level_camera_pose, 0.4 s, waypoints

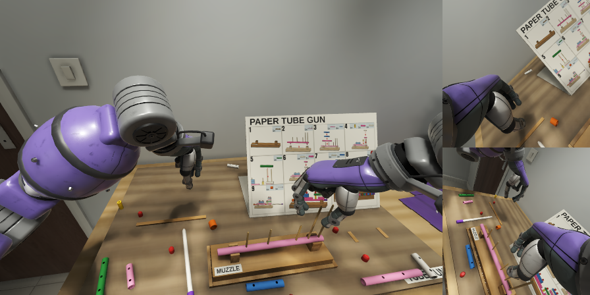R 178 275 221, -2 100 1, -70 -2 72, 27, tips 15 25 125, 24 68 126, 6 68 126, -10 40 66. L -70 269 320, 0 100 0, -13 0 -99, 27, tips 15 -26 124, 23 -68 126, 6 -68 125, -10 -40 66. Base. Head 7 30. Camera 454, 0 50 86, 100 0 0
R544569305498600501430498572027t500500500i500500500m500500500r500500500 L482567330500600500487500401027t500500500i500500500m500500500r500500500 B500500500 E500500

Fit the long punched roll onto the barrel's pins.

R553562303498600500405498531028i500501500 Lm500501500
